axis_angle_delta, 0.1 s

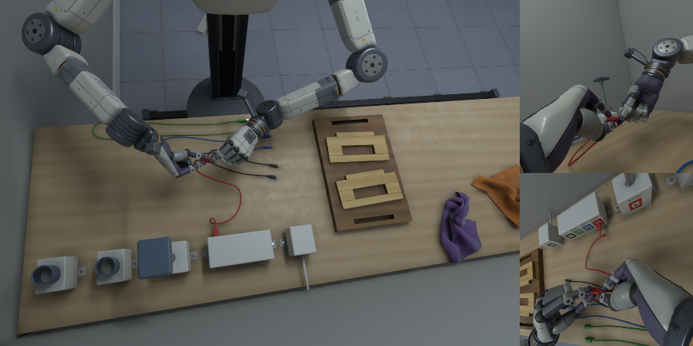R 542 -144 114, -20 88 -44, 72 -17 -67, 0, tips 15 37 124, 16 53 126, 6 44 67, -10 41 60, -21 40 55. L 543 -107 125, 37 -80 -47, -62 17 -77, 3, tips 15 -33 124, 16 -56 125, 7 -45 64, -10 -43 57, -22 -42 52. Base. Camera 826 -111 907, -28 16 -95, 14 98 13

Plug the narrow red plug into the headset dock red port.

right position: 0.6 -0.5 -0.2; rotation: -0.42 -0.30 -0.86 3.5; gripper: 0.0; thumb: 0.0 0.5 -0.1; index: 0.1 -0.6 -0.2; middle: 0.0 0.0 0.1; ring: 0.0 0.0 0.0; little: 0.1 0.0 0.0
left position: -0.1 3.2 1.0; rotation: -0.43 0.80 0.41 2.5; gripper: 1.6; thumb: 0.0 0.7 0.0; index: -0.1 -1.1 0.0; middle: 0.0 0.0 0.4; ring: 0.0 0.3 0.4; little: 0.1 0.3 0.3
base: 0.0 0.0 0.0
